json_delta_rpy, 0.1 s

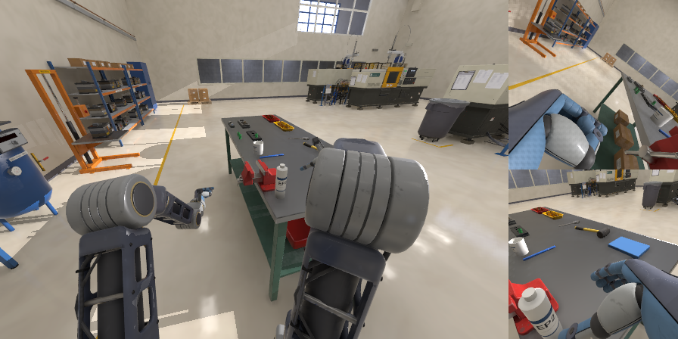R 666 -413 243, 67 39 -64, 44 -89 -9, 74, tips 13 -4 105, 18 82 105, 3 82 105, -10 83 102. L 830 -22 92, 55 -83 -12, -82 -56 11, 0, tips 18 -38 68, 15 -38 104, 5 -37 62, -9 -34 55. Camera 149 -26 575, 83 -25 -50, -29 -96 0

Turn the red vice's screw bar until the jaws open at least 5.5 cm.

{"right": {"position": {"x": 12.4, "y": -0.9, "z": -0.2}, "rotation": {"roll": -1.3, "pitch": 0.8, "yaw": 2.6}}, "left": {"position": {"x": 11.0, "y": -7.9, "z": -13.6}, "rotation": {"roll": -2.7, "pitch": -0.9, "yaw": -2.7}}}
